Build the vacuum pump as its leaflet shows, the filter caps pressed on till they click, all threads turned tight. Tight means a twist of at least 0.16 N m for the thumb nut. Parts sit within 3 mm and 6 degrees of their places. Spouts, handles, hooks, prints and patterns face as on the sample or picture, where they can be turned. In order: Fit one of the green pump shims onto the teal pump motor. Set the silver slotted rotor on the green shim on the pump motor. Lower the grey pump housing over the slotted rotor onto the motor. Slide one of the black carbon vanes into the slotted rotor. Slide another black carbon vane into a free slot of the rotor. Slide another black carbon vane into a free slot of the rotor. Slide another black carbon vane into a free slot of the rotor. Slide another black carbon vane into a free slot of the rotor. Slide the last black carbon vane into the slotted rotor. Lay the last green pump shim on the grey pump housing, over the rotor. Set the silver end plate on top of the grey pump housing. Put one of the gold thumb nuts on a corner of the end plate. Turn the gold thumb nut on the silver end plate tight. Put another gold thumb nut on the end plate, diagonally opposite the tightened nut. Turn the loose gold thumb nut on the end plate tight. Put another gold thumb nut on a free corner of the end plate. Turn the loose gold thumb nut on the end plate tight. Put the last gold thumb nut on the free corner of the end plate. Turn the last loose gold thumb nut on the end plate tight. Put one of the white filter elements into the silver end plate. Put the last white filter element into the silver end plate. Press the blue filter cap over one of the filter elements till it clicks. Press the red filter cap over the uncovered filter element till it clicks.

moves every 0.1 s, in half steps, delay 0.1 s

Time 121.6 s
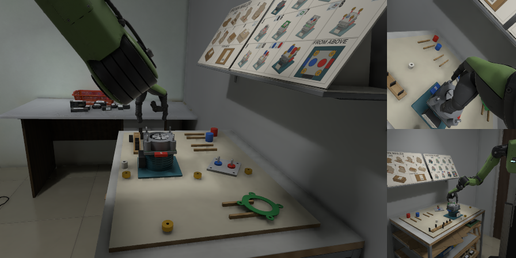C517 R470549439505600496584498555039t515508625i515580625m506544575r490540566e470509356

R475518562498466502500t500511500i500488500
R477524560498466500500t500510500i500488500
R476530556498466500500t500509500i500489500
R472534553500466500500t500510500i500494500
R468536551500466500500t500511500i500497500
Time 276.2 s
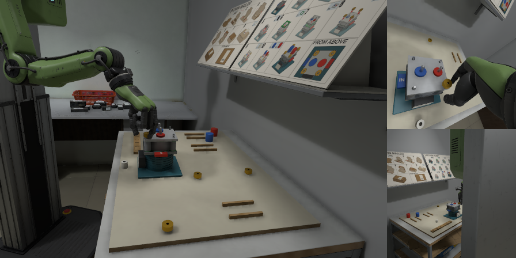C517 R468556415500600499591500459017t515525624i515570625m506543574r490540566e375519438

R523498513i500498500
Ri500499500
Ri500501500
hold
hold
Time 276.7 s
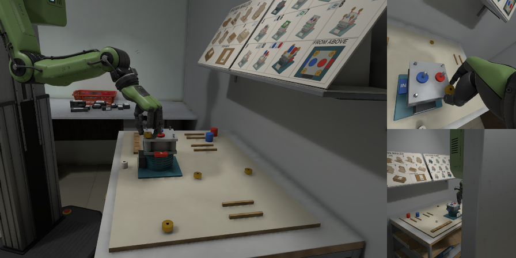C517 R471555416500600500592500460017t515524624i515569625m506543574r490540566e377518439

R492500519502496500500
R486498535
R488498513
R492500481498504500500
R486500466496506500500
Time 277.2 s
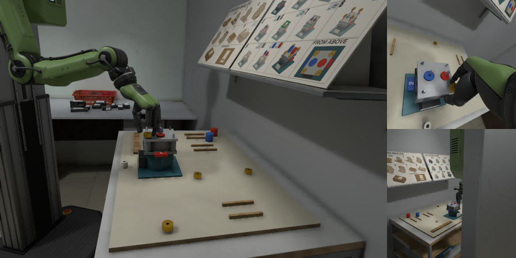C517 R469555419500600500592500461019t515524624i516573626m506543574r490540566e375519440

R480502464496506502500i499496499
R506502466498506502500i499494499
R537498474i500495499
R538498500500498500500i500499500
R521500527502494500500
